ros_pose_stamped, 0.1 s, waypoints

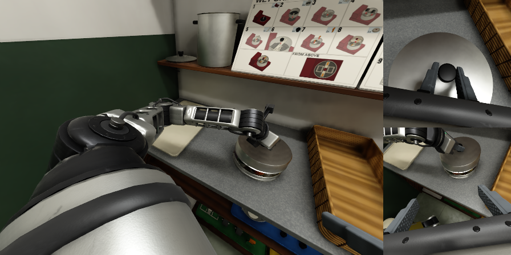R 331 -16 272, 34 68 -65, 89 -45 -1, 110. L 534 215 124, 70 -4 -71, -6 -100 0, 31. Base. Camera 88 72 480, 44 66 -62, 83 -55 0
right_pose: {position: {x: 0.3308, y: -0.0156, z: 0.2724}, orientation: {x: -0.774, y: -0.473, z: -0.357, w: 0.223}}
right_gripper: {position: 0.1100}
left_pose: {position: {x: 0.5335, y: 0.2150, z: 0.1239}, orientation: {x: 0.924, y: -0.031, z: 0.380, w: 0.011}}
left_gripper: {position: 0.0308}
base: {forward: 0.0000, left: 0.0000, turn_left: 0.000}

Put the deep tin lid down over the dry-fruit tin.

right_pose: {position: {x: 0.3306, y: -0.0150, z: 0.2725}, orientation: {x: -0.774, y: -0.473, z: -0.357, w: 0.223}}
left_pose: {position: {x: 0.5335, y: 0.2150, z: 0.1047}, orientation: {x: 0.924, y: -0.030, z: 0.380, w: 0.011}}
left_gripper: {position: 0.0201}
